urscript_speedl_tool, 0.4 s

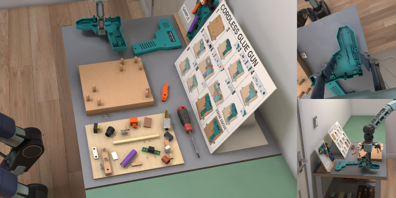R -149 996 1299, 0 100 0, -14 0 99, 80. Base. Camera 1880, 2 73 68, 100 -3 0

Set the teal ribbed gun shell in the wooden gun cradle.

speedl(in_tool([-0.062, -0.207, -0.078, 0.00, -0.01, 1.10]), a=5)
rq_move(125)
set_base([0.000, 0.000, 0.000])
